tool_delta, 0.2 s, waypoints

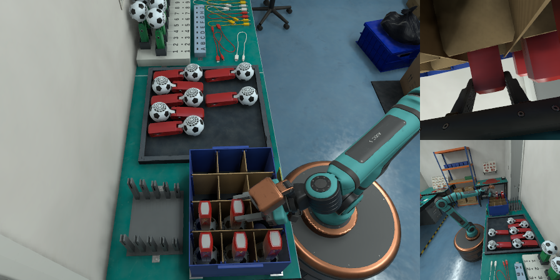R 77 800 307, -93 37 -4, 4 0 -100, 48. Base. Camera 1014, 0 83 55, 100 0 0

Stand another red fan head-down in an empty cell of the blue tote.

R500500500500500500514
